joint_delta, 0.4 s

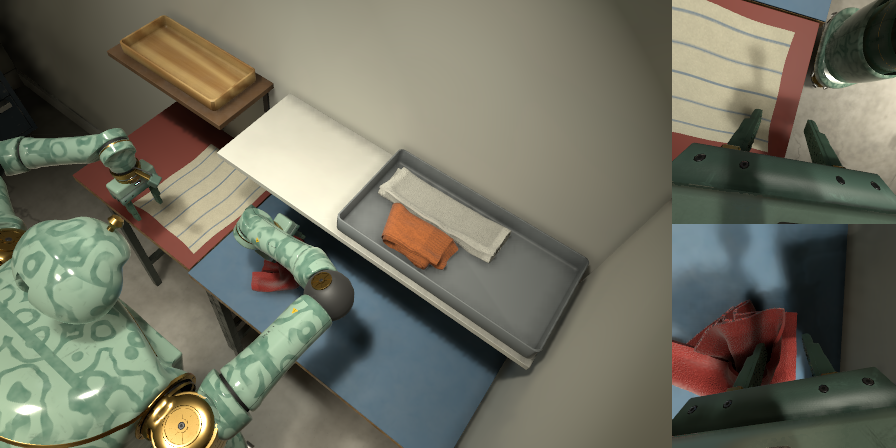R joints 109 12 -115 96 -142 86 -20, 577 -48 842, 49 -13 -86, 87 0 49, 49. L joints 74 74 -63 125 -124 106 -76, 409 306 880, -2 -16 -99, -100 2 1, 60. Torso joints 234. Base. Camera 96 -479 1960, 45 29 -84, 60 -80 5

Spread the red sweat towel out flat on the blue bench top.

R548532517558536531485500
